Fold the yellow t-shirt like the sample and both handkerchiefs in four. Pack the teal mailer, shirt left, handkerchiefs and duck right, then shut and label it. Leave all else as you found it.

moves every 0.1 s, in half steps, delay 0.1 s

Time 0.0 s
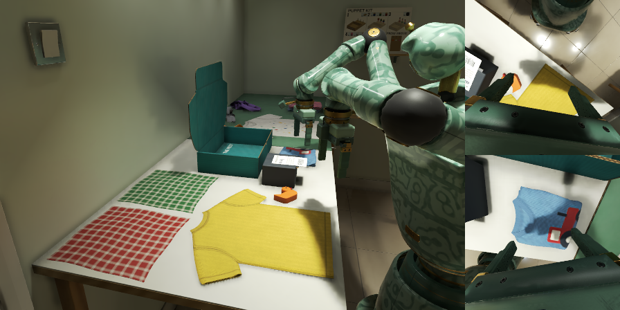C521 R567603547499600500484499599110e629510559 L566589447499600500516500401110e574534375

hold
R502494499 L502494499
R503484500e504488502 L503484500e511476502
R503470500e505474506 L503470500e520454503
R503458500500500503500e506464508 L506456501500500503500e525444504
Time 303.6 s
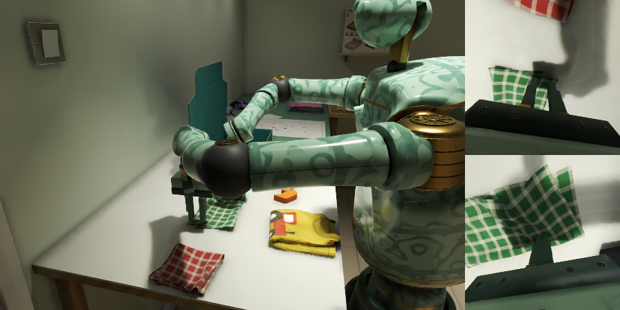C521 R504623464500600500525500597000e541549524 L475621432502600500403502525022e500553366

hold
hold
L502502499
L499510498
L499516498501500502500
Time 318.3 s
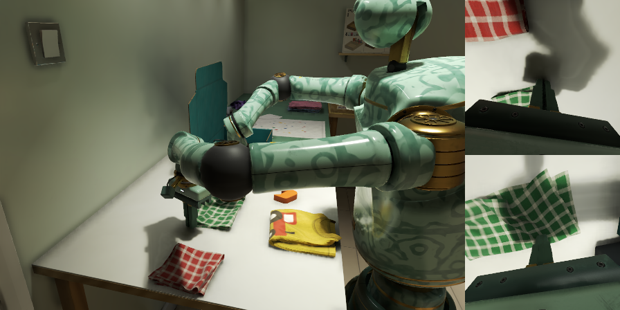C521 R504617464500600500525500597000e542546524 L472623429499600501423499564003e500553363

R487474510499496498500
R479480518500496500500
R469484526500494500500
R463486530500494500500
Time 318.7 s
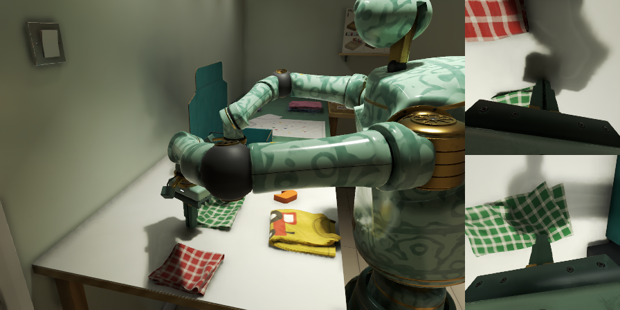C521 R500613468500600500522500598000e542544525 L472623429499600501423499564003e500553363

R460492530500494500500
R460494530500494500500
R461498524500492500500
R462502523501492502500
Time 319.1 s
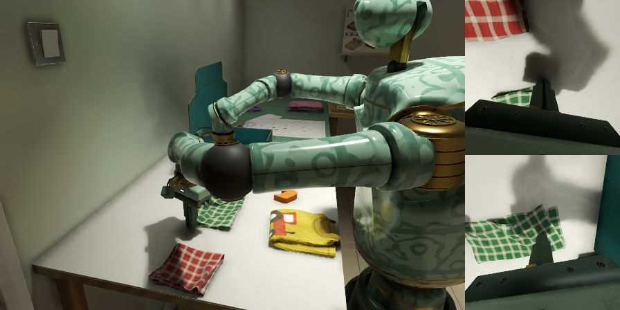C521 R491611474500600499517501599000e542545525 L472623429499600501423499564003e500553363

R464506519501490502500
R464508519500490500500
R471512514500490500500
R477514510501492502500
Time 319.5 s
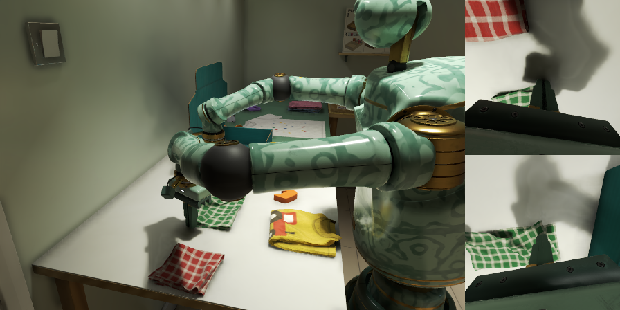C521 R484613478501600499510500600000e540548522 L472623429499600501423499564003e500553363

R485518506
R490518503501498502500
R496516501
R497512500
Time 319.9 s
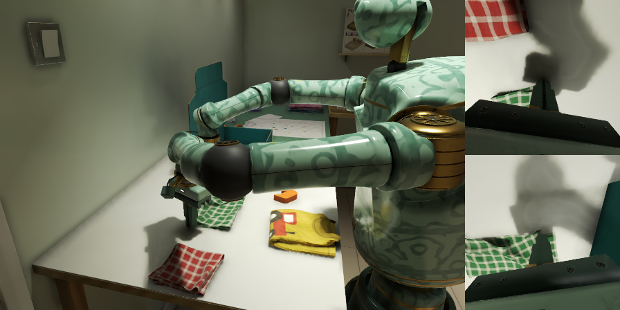C521 R482617479500600500507500600000e540550521 L472623429499600501423499564003e500553363

R500506500500500500500
hold
hold
hold
R490504497
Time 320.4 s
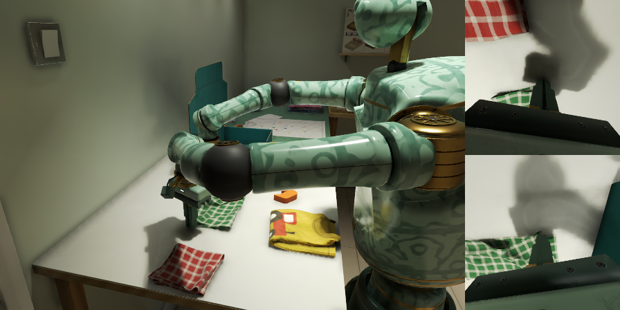C521 R482618479500600500507500600000e540551521 L472623429499600501423499564003e500553363

R484510495
R488514494
R495514496
R500510500
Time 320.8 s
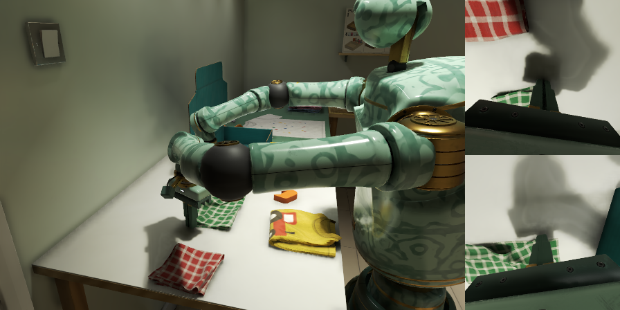C521 R479620478500600500507500600000e538553518 L472623429499600501423499564003e500553363

hold
hold
hold
R500502500498502501500
R499508498
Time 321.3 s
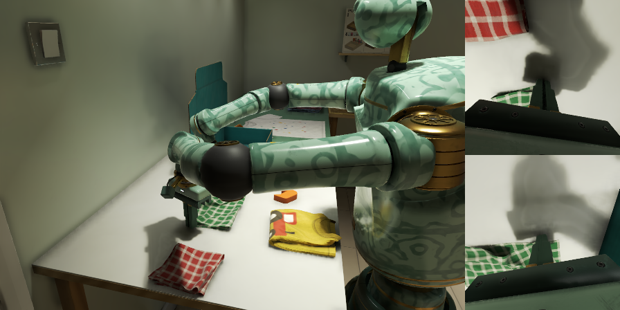C521 R479621478500600500508500600000e539553518 L472623429499600501423499564003e500553363

R499510498
R500508500
R500504500
R500504500
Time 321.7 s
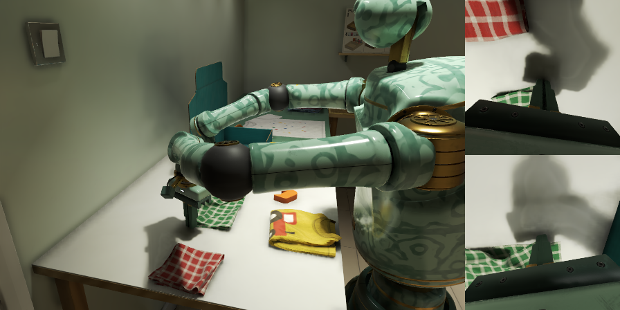C521 R479623478500600499508501600000e539554518 L472623429499600501423499564003e500553363

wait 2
R501502502
hold
R502502503501504502500
R505502506501506502500
R504502509500508500500
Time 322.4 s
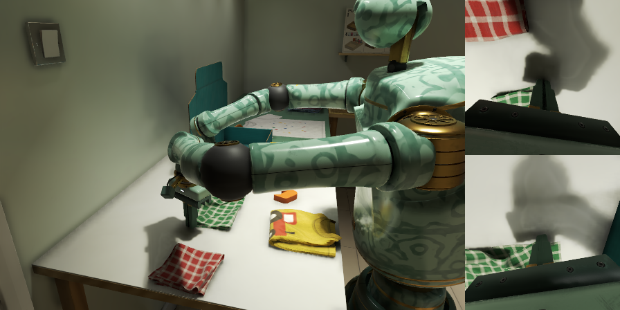C521 R479623478499600500510500599000e539554519 L472623429499600501423499564003e500553363

R504502512500510500500
R507504512500512500500
R507502512502512499500
R507502512502512499500
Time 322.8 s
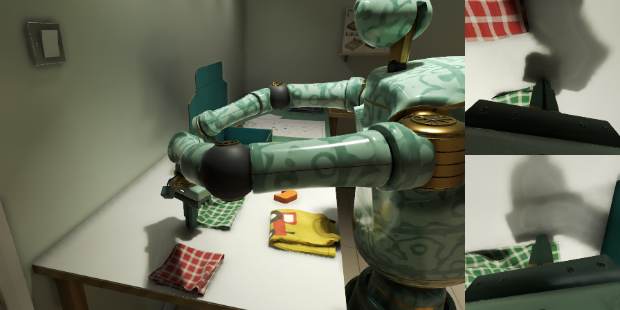C521 R480623481499600500518501598000e540553521 L472623429499600501423499564003e500553363

R505504514500512500500
R505502514500512500500
R507502512500512500500
R507504512500510500500
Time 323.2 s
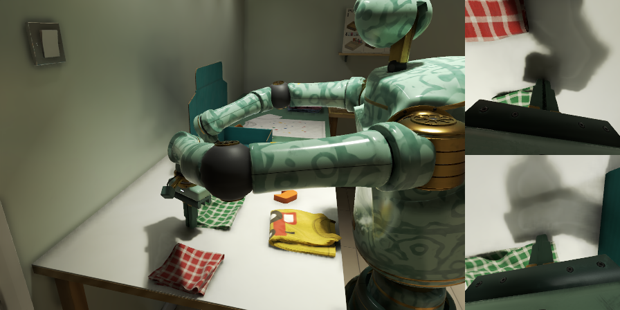C521 R481623483499600499527501596000e541553523 L472623429499600501423499564003e500553363

R506502511502508499500
R504502509502506499500
R502502506500504500500
R502502503500502500500
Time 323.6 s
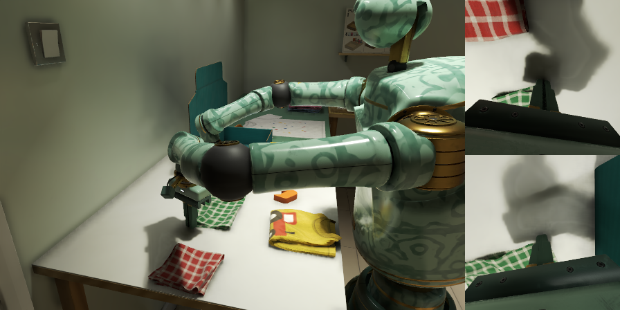C521 R482623485499600500531501595000e542553524 L472623429499600501423499564003e500553363

hold
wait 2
L500502497
R501498502 L500498497
R501492502 L500492500
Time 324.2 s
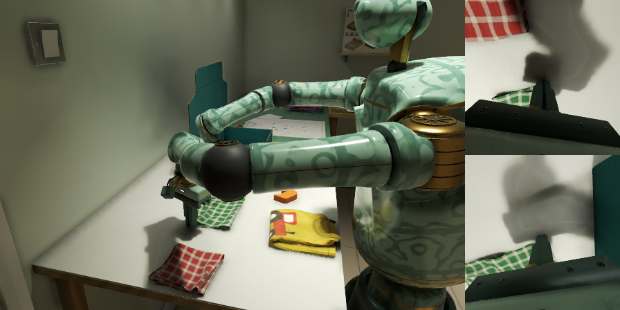C521 R482623485500600500532501595000e542552524 L472623428499600501423499564003e500553363

R500486500 L500486500
R502480499502500499500 L503480500
R502478499 L502478499500500500504
R502478499 L502476499500498500500
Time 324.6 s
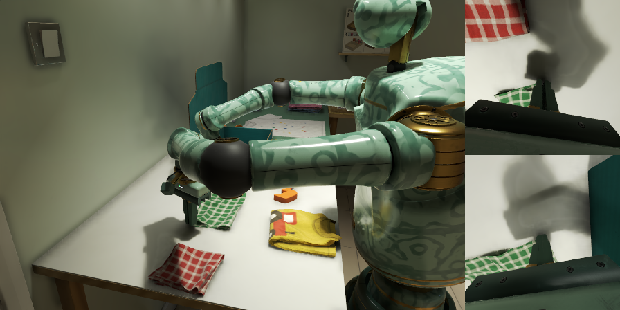C521 R482619485500600500532500595000e542550524 L472619429499600501423499564005e500551362

R502480496500500500514 L504474495500496500505
R503482488500498500508 L511474484500492500500
R503482478500496500507 L517474472500490500500
R505482466500496500500 L524472459500488500500
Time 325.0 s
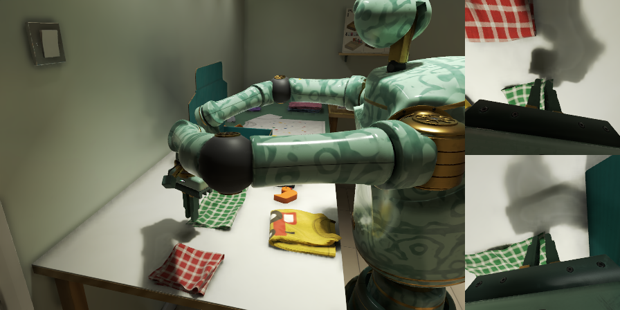C521 R483615483500600500530500595009e541548524 L474614425499600501420498559009e500548358

R508484457497496500505 L533472450499488498505
R508486451 L538474444499488498500
R507486447498496501504 L543474440499488498503
R507488442 L543476440499490498500
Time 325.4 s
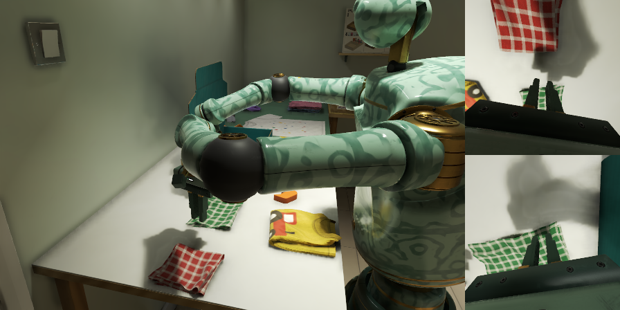C521 R484612473500600499528501596018e539546520 L481608414499600501415499552017e503544345

R507490442500496500504 L545478444499490498503
R506494445500496500500 L544478452499488498500
R506496448498496501503 L543480460499488498504
R506498451 L543482468498490497500
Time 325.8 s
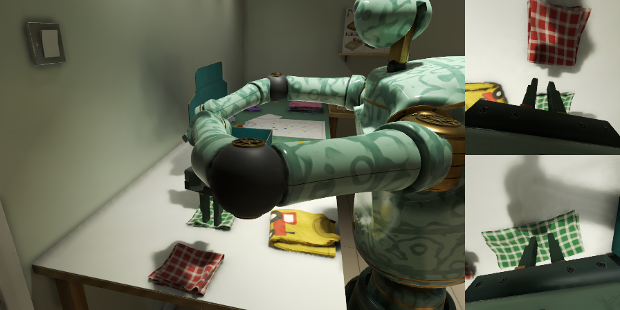C521 R485611461500600499525501597025e536545513 L490604404499600501411499545024e507542333

R504502452500500500503 L544484472499490498504
R503504448 L545484474499490498500
R503504445500500500503 L546484475499492498504
R503506445 L546484478499492498500
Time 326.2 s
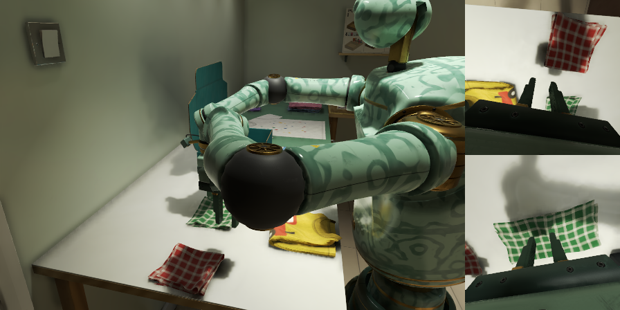C521 R486612449500600499525501597031e533546505 L500600398500600500408500538032e510541327

R505508446498500501503 L546486478500490500504
R504508449 L542488479500490500500
R504508455500500500503 L537490482499492498503
R502510463 L530492487499492498500
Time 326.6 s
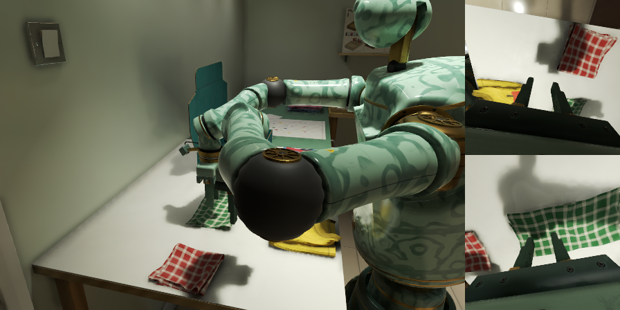C521 R486614439500600498525501597037e531547496 L508598394500600500405500532039e514541322

R503510470 L526494491500492500500
R503512480 L518498494500492500500
R503512488 L513500498499494498503
R501510494 L509500498499494498500
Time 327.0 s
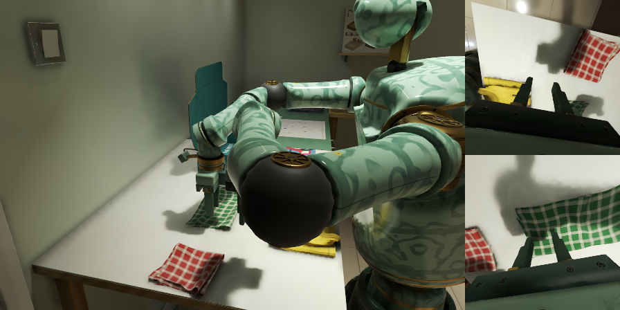C521 R487616435501600499525501597037e531549492 L511598393500600500404500527042e515541320

R500508497
R500506497 L504498499
R502504499 L503498500500498500500
R502502499
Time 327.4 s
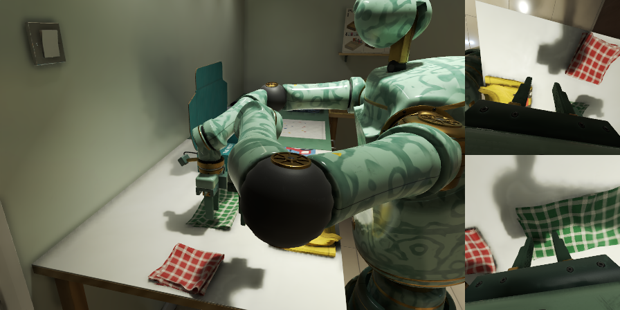C521 R487618434500600498525501597037e530550491 L512597393500600500403500525042e515541320

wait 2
L502500499
hold
R503506500500498503500
R504510499
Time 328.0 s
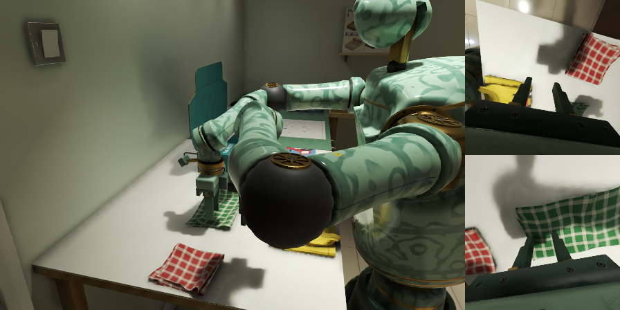C521 R487619434499600498524502597037e531550492 L512598392500600500403500525042e515542320

R506512498
R504510499
hold
hold
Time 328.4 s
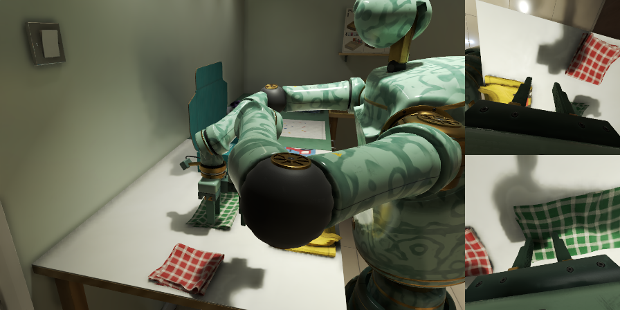C521 R488621434499600498525502597037e531551492 L512598392500600500403500525042e515542320

R502500499
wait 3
R500502500
R500508500
R500514500
R500514500
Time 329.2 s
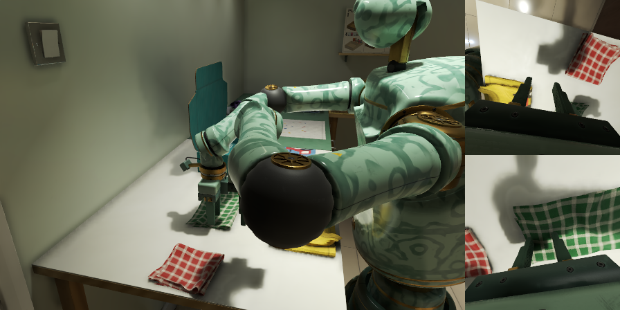C521 R487622434499600498524502597037e531553491 L512598392500600500403500525042e515542320

R500512500
R501512502500502500500
R501510502
R501508502
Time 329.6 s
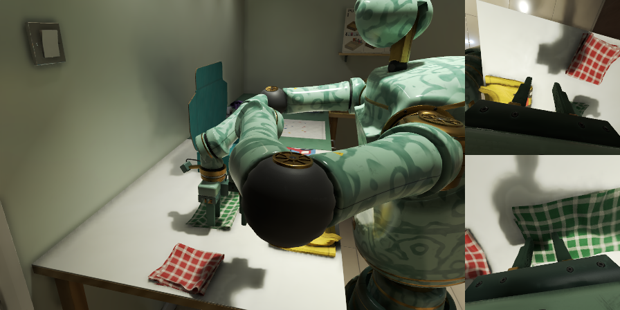C521 R487623434499600498525502597037e531553492 L512598392500600500403500525042e515542320

hold
R500506500500500500500
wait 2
R501506502500500500496
hold
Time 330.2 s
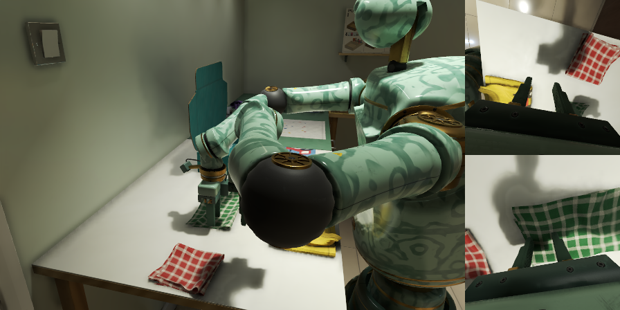C521 R487623434499600498525503597034e531553492 L512598392500600500403500525042e515542320

R502506503500500500495
hold
R502506503500500500497
R502506506
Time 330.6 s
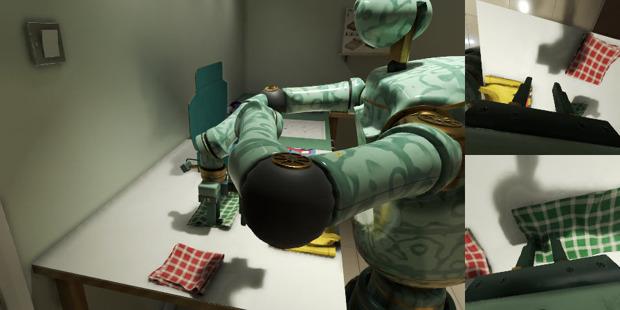C521 R488623434499600497525503597026e531553492 L512598392500600500403500525042e515542320

R502506506500500500495
hold
R501506504502500499497
hold
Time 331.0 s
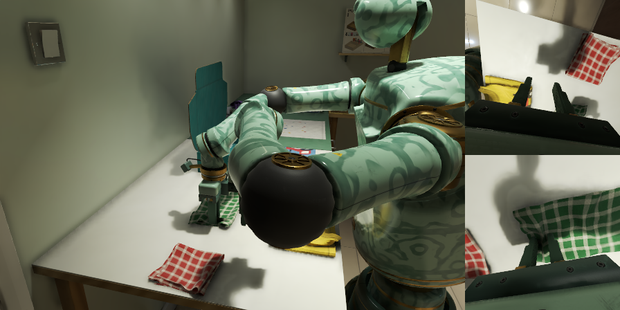C521 R488623435500600498525502597018e531553493 L512598392500600500403500525042e515542320

R501508504500500500495
R502506506
R502506506501500502497
R502508506
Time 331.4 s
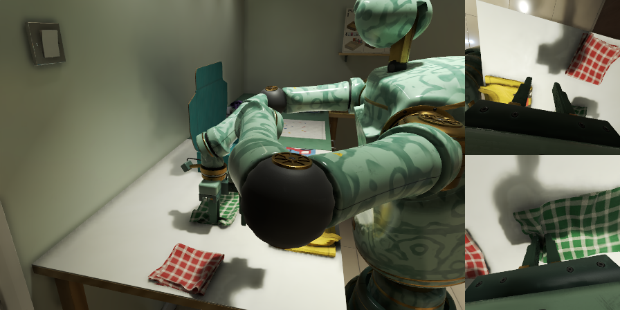C521 R488623435499600497525503597011e531553494 L512598392500600500403500525042e515542320

R502506506502500499497
hold
R501508504500500500497
hold
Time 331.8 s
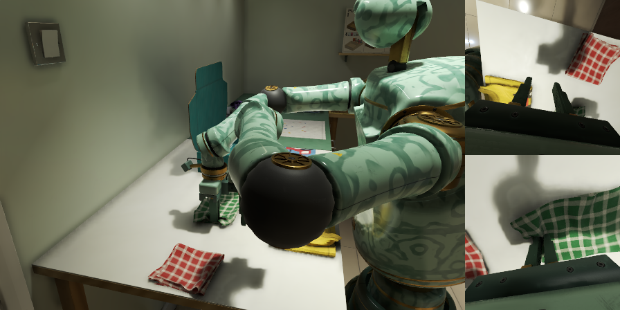C521 R488623436499600497525503597003e531553494 L512598392500600500403500525042e515542320

R502506503502502499504
hold
R501506502500500500495
hold
